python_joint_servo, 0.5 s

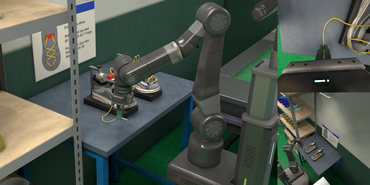R joints -50 10 105 -7 62 35, 354 210 51, 12 -2 -99, 30 -95 5, 4. Torso joints 302. Base. Camera -530 1361 859, 51 -74 -44, -82 -58 3
arm.servo_j([-0.864, 0.180, 1.827, -0.116, 1.076, 0.607])
arm.gripper.move(0.004)
torso.move(0.302)
base.move(0.000, 0.000, 0.000)

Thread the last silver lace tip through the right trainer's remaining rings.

arm.servo_j([-0.860, 0.100, 1.846, -0.437, 0.987, -0.043])
arm.gripper.move(0.000)
